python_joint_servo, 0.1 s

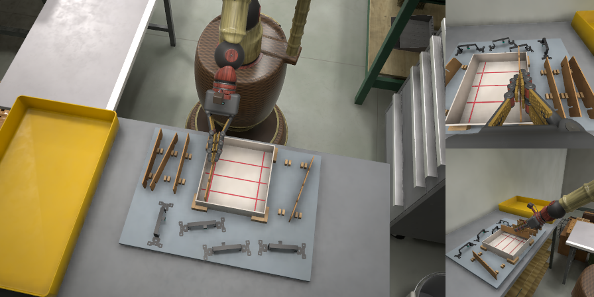R joints -12 -40 59 109 -102 2 -77, 559 108 925, 77 14 -62, 18 -98 0, 2. Torso joints 23. Base. Camera 1030 310 1935, -44 -16 -88, -36 93 0
arm.servo_j([-0.216, -0.696, 1.037, 1.903, -1.781, 0.032, -1.338])
arm.gripper.move(0.002)
torso.move(0.023)
base.move(0.000, 0.000, 0.000)

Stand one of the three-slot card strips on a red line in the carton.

arm.servo_j([-0.219, -0.834, 1.223, 1.827, -1.795, 0.038, -1.326])
arm.gripper.move(0.000)
